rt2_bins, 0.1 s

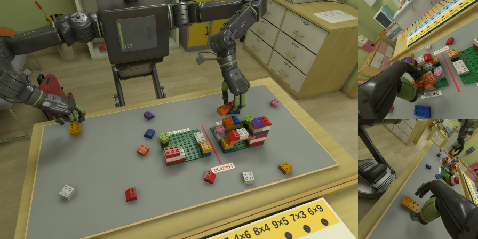R 371 -321 66, -1 -1 -100, 0 100 -1, 48, tips 15 15 124, 24 78 125, 7 78 125, -10 40 66, -22 39 60. L 522 245 121, 1 0 -100, -97 -24 -1, 25, tips 15 -28 124, 24 -68 125, 6 -69 125, -10 -43 56, -22 -42 51. Base. Camera 1051 -123 673, -66 22 -71, 31 95 1

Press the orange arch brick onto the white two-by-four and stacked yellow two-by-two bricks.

0 128 128 128 128 128 128 127 128 128 128 128 128 128 128 128 128 128 128 128 128 128 128 138 110 129 129 128 121 227 128 128 128 128 128 128 128 128 128 128 128 128 128 128 128 128 128 128
